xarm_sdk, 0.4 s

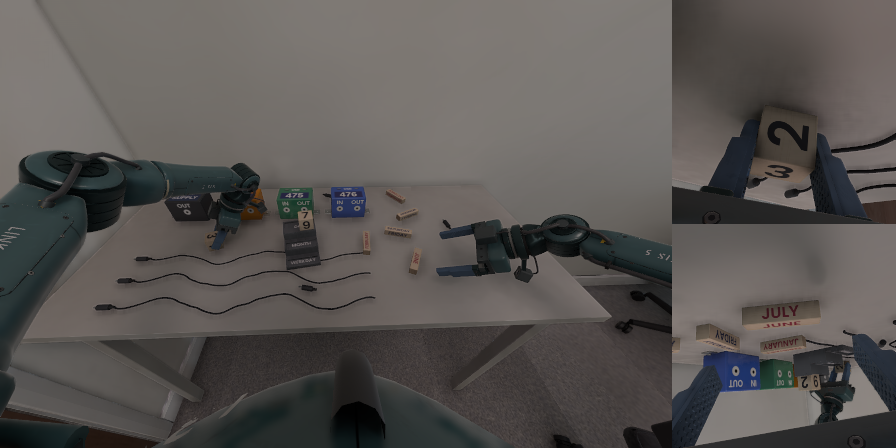R 491 -231 71, 30 74 -60, -95 29 -11, 103. L 542 376 22, -25 52 -82, -90 -43 1, 38. Base. Camera 113 5 477, 75 5 -66, 7 -100 0
right.set_servo_cartesian([490.7, -231.3, 71.2, -169.5, 52.5, -98.7])
right.set_gripper_position(794)
left.set_servo_cartesian([542.5, 375.6, 22.3, 179.6, 35.0, -64.9])
left.set_gripper_position(293)
base.move(0.0, 0.0, 0.0)

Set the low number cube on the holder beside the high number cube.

right.set_servo_cartesian([490.5, -236.8, 50.3, -180.6, 54.4, -110.4])
left.set_servo_cartesian([542.6, 375.6, 22.3, 179.6, 35.0, -64.9])
left.set_gripper_position(203)
base.move(-0.1, 0.0, 0.0)
